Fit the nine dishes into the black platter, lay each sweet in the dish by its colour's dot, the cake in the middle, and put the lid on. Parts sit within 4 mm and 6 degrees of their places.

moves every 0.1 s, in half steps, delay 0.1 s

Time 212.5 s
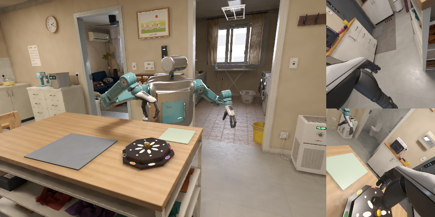C516 R477581479502600497596497473031t515523624i524569626m506570625e409568528 L620635580494598518472481594096t515512623i521394624m504394625e619611661

done
